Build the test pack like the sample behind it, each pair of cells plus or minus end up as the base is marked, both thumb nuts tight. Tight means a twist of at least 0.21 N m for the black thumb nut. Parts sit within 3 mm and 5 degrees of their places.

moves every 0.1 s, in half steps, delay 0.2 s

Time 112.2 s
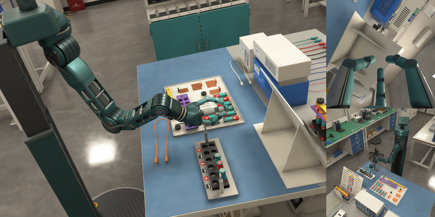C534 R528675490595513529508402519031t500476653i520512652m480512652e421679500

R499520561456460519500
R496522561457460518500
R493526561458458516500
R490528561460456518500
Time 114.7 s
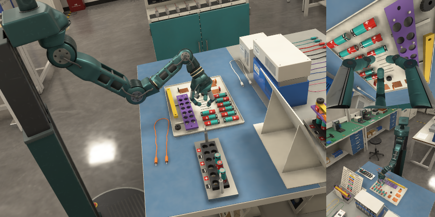C534 R513701540504599515433491574031t500476653i520512652m480512652e440667529

R500500497 B499500456
R501500496 B499500452
B500500460
B500500479
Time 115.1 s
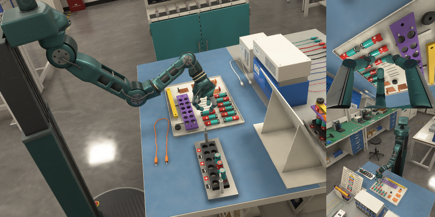C534 R516701524505599514441491580031t500476653i520512652m480512652e442667521

hold
R500500506
hold
hold
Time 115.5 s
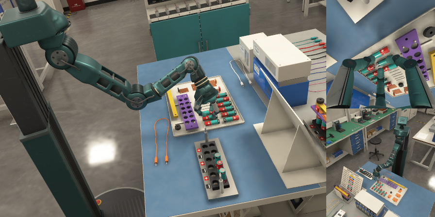C534 R516701519506599514444491583031t500476653i520512652m480512652e443667518

hold
R496506499499498501500
R492514500496498504500
R485522502495496506500
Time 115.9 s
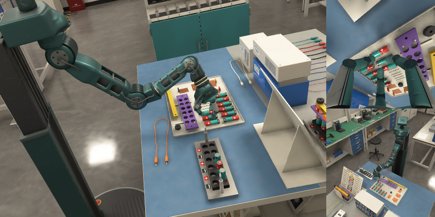C534 R516701519505599514444491582031t500476653i520512652m480512652e442667518

R480526501493494507500
R483524498493494507500
R490518499
R494508500
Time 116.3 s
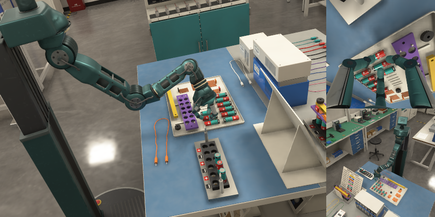C534 R513706519500600510441492581031t500476653i520512652m480512652e440668519

hold
hold
hold
hold
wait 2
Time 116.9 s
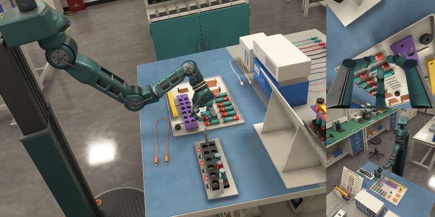C534 R512707519499600509441492580031t500476653i520512652m480512652e440669519

R501512499499500501500
R501522499
R501528499
R499528499
R499528499
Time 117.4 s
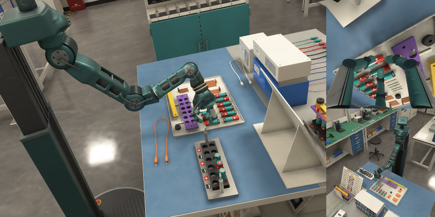C534 R512710519499600509441492580031t500476653i520512652m480512652e440669519

R500524500
R500514500
R500506500
hold
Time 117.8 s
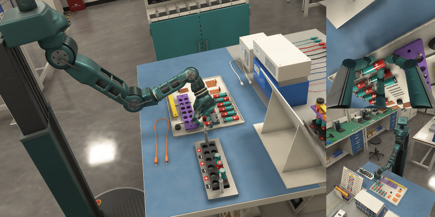C534 R512715518499600509441493581030t500477652i520512652m480512652e439670519

Rt500502500i498499500m502499500
Rt500504500i496498500m504498500
hold
Rt500504501i496498500m499500500
Rt500503501i499500500
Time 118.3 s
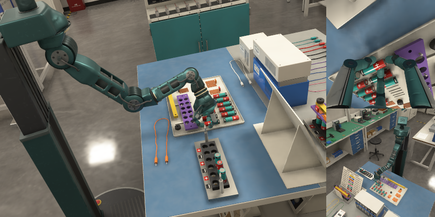C534 R512715518499600508441493581025t500480652i518510652m481511653e439670519

Rt500501499i497498498m505497498
Rt500504497i492495496m512493495
Rt500508495i487493493m516491492
Rt500509496
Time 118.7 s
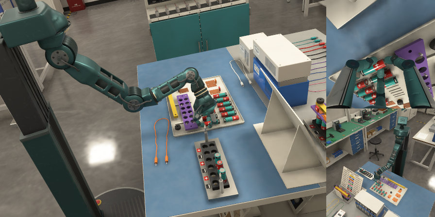C534 R512715518499600508441493581022t500482652i516509652m482510652e438670519

Rm514492493
hold
hold
R499488501
R500470500
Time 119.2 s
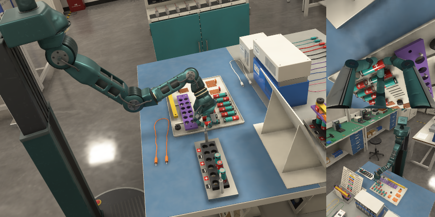C534 R512715518499600508441493580020t500483651i515508651m483510652e438670519

R505452494504506496500t500507497i492496496m511493495
R511444485511514491500t500506497i499500500m509494496
R517448475519526485500i501501501m509494495
R523458469527538479500t500508497i500500501m510492495
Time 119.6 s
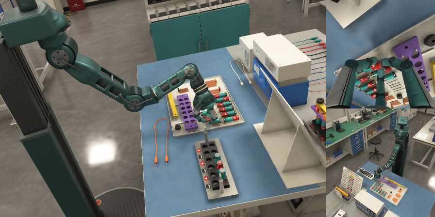C534 R513707517502599512445492583017t500482651i510506649m483510652e440669518

R524466462533544476500t500509496i497499499m511491494
R524472462534546477500t500510495i496498498m512490493
R524474462534546477500m512490493
R521474462534544477500m512490493
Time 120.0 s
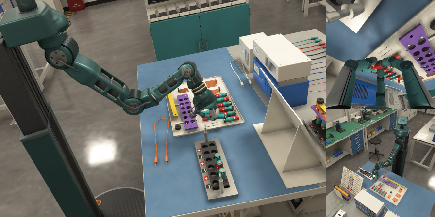C534 R519699511524593529469479593017t500482651i511506650m484509652e439670511

R519474461536544476500i497498499m512489493
R518474462537544477500m512489493
R515474462537544477500t499510496m511489493
R514474461536544478500t499510496m511488493
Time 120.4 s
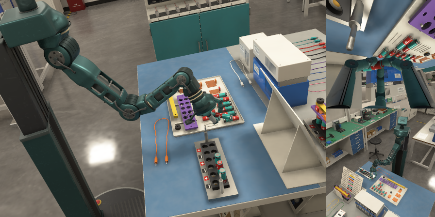C534 R524693503550577539494458591017t500482651i511506650m484509652e436672504

R511474461537542480500i498498499m511488493
R508472461539542478500t499510495m511488493
R505474459539542478500t499510495i498499499m511488492
R502474459540542480500t499510495i499499499m511487492
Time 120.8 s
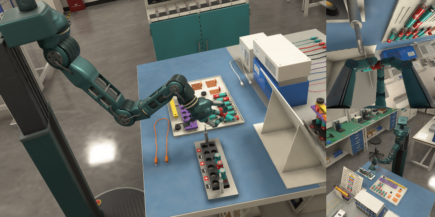C534 R527687495573557538512435575017t500482651i511506650m484509652e431675500

R501474460542540481500t499510495m511487492
R499474462542538481500t499510495m510488493
R495476461543538479500t499510495i499499500m510488493
R492476461543538479500t499510495i500499500m510487493
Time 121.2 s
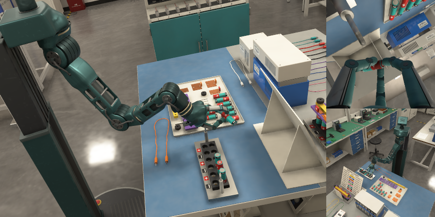C534 R528682487588538529519416551017t500482651i511506650m484509652e426677498

R490480464544538481500t499510495i500499500m510487493
R488480462546536482500t499510495i500499500m510487493
R487482464547536481500t499510495i500499500m510487493
R486484465547534481500t499510495i500499500m510487493
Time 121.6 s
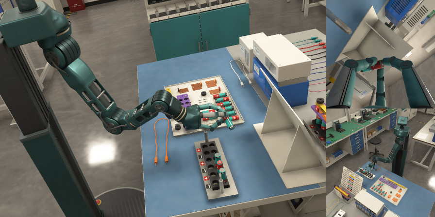C534 R526676477598516509515402512017t500482651i511507650m484509652e419680498

R483486468549532482500t499510495i500499500m510487493
R480488468549532482500t499510495i500499500m510487493
R480490471549532482500t499510495i500499500m510487493
R480494474550530480500t499510496i500499500m510487493
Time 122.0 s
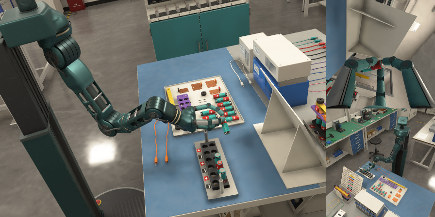C534 R523673470599503488500403475017t500482651i512507650m484509652e412683499

R479496476551528479500t499510496i500499500m510487493
R479498478553526480500t499510495i500499500m510487493
R479500481550524480500t499510495i500499500m510487493
R479502484547522481500t499510495i500498500m510487493
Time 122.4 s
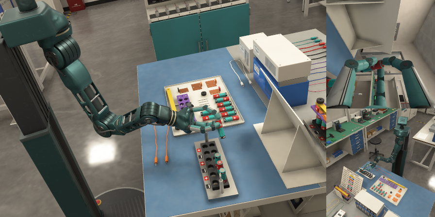C534 R519672464595498469482417447017t500482651i512507651m484509652e408684500

R484506488540518482500t499510495i500498500m510487493
R488508492532514486500t499510495i500498500m510487493
R491510495522510490500t499510495i500498499m510487493
R494510497514506494500t499510495i500498499m510487493
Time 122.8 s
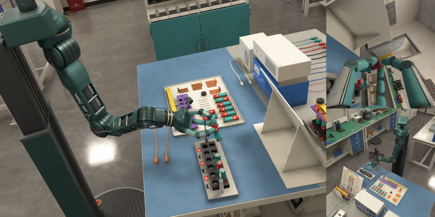C534 R515673461589499454462444427017t500482651i512507651m484509652e402686503

R497508497507504495500t499510496i500498500m510487493
Rt499510495i500498500m510487493
R500500500500500500500t499510495i500498500m510487493
Rt499511495i500498500m510487493
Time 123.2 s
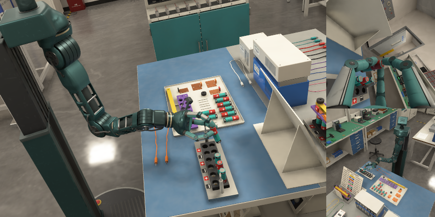C534 R514674460587499451457450425017t500482651i512507651m484509652e401686504

Rt499510495i500498499m510487493
Rt499510495i500498499m510487493
Rt499510495i500498499m510487493
Rt499510495i500498500m510487493
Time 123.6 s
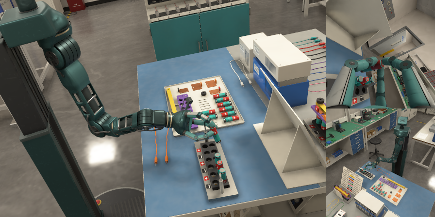C534 R514674460587500451457450424017t500482651i512507651m484509652e401686504

Rt499510495i500498500m510487493
Rt499510496i500498500m510487493
R500502500t499510496i500498500m510487493
R501512501t499510496i500498500m510487493
